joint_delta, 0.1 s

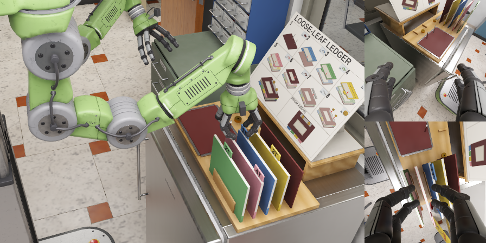R joints 4 -8 63 71 66 -152 75, 533 -216 230, 19 2 -98, 95 -24 18, 32, tips 18 -28 147, 18 21 147, -18 21 147, -18 -21 147. L joints 39 2 25 85 111 -148 80, 488 300 172, 35 -63 -69, -81 -58 12, 126, tips 18 74 147, 18 -74 147, -18 -74 147, -18 74 147. Torso joints 828. Base. Camera 27 -980 1015, 31 70 -65, 93 -36 5

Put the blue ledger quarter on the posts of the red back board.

R505591477379498496425489t500504499i500493498m500493498r500507498 L501504488499488512482500 T506 B500500500
